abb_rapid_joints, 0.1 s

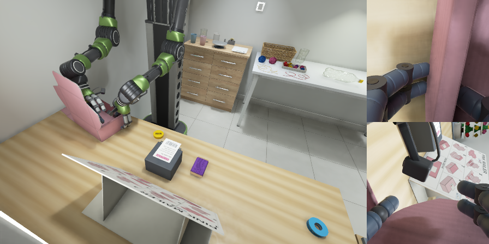R joints -15 18 68 25 -70 -60, 625 77 150, 33 88 -35, 12 33 94, 66, tips 0 -42 145, 12 41 147, -12 41 146. L joints -6 11 70 42 -80 77, 529 94 22, 10 -4 -99, -17 -99 2, 3, tips 0 15 143, 12 -5 144, -12 -6 144. Torso joints 706. Base. Camera 1028 607 619, -72 -26 -64, -39 92 7
T_ROB_R: MoveAbsJ [-14.7,18.5,68.0,25.0,-70.3,-60.2], vmax, fine, tool0;
T_ROB_R: g_MoveTo 65.5;
T_ROB_R: Set_thumb [0.0,-41.9,145.4];
T_ROB_R: Set_index [11.5,40.7,146.9];
T_ROB_R: Set_middle [-11.5,40.8,146.4];
T_ROB_L: MoveAbsJ [-6.4,10.8,69.8,42.1,-80.5,77.2], vmax, fine, tool0;
T_ROB_L: g_MoveTo 3.2;
T_ROB_L: Set_thumb [0.0,14.8,142.7];
T_ROB_L: Set_index [11.5,-5.0,144.3];
T_ROB_L: Set_middle [-11.5,-5.8,144.1];
Set_torso [706.4];
Set_base [0.0,0.0,0.0];

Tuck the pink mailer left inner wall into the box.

T_ROB_R: MoveAbsJ [-16.1,19.5,65.5,25.5,-67.9,-59.3], vmax, fine, tool0;
T_ROB_R: g_MoveTo 65.9;
T_ROB_R: Set_thumb [0.0,-41.1,145.6];
T_ROB_R: Set_index [11.5,40.6,147.0];
T_ROB_R: Set_middle [-11.5,40.1,146.6];
T_ROB_L: MoveAbsJ [-6.4,10.7,69.9,42.2,-80.5,77.1], vmax, fine, tool0;
T_ROB_L: g_MoveTo 0.0;
T_ROB_L: Set_thumb [0.0,-5.8,131.8];
T_ROB_L: Set_index [11.5,13.6,134.5];
T_ROB_L: Set_middle [-11.5,11.7,135.2];
